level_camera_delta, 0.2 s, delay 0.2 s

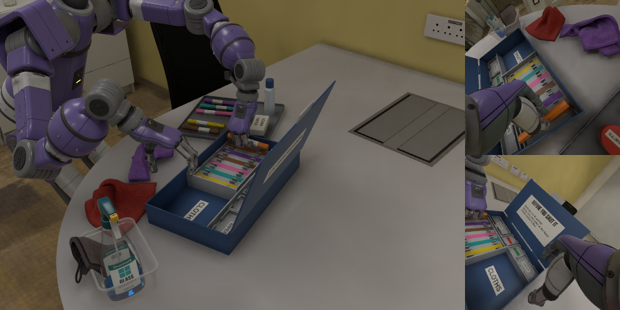R -168 635 899, 8 100 -1, 99 -8 -6, 72, tips 15 3 124, 21 90 126, 4 91 125, -13 91 121. L 1 776 1235, 20 92 35, 47 -40 79, 9, tips 15 -35 124, 21 -59 126, 4 -59 125, -13 -55 121. Base. Camera 847, -2 56 83, 100 4 0

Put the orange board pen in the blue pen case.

R500500500500500500499t500500500i500500500m500500500r500500500 L499508500497505495491t500487496i499511496m500503499r500502499 B500500500
